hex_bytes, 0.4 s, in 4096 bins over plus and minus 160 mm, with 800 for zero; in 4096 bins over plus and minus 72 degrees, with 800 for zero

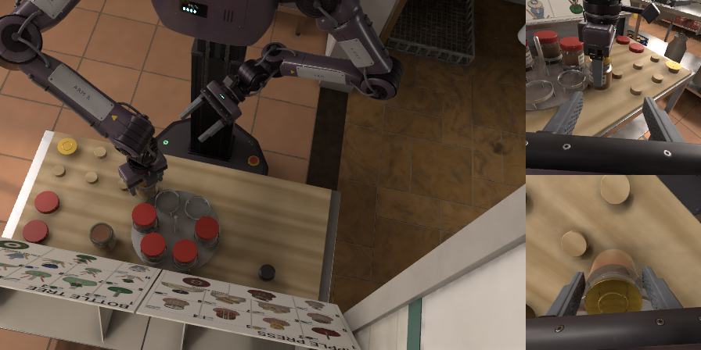R -142 1296 575, 0 100 0, 82 0 57, 68. L -26 1216 712, -72 34 -61, -64 0 76, 72. Base. Camera 2227, 12 90 43, 99 -13 0

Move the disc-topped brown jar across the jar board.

7FF8047E38008008009A57FD802806800800800590800800800
